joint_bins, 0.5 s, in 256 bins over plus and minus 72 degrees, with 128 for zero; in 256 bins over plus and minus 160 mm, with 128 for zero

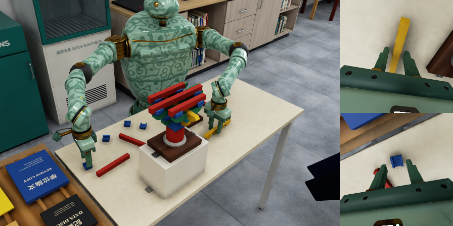R joints 109 47 -94 41 -123 110 40, 641 -506 845, -1 0 -100, -99 -16 1, 45. L joints 114 10 -107 65 -105 95 -44, 629 60 823, -1 0 -100, -92 -38 0, 34. Torso joints 172. Base. Camera 1509 -569 1642, -74 34 -57, 40 92 3

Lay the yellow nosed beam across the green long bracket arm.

128 128 128 128 128 128 128 104 127 128 128 128 128 127 128 79 128 128 128 128
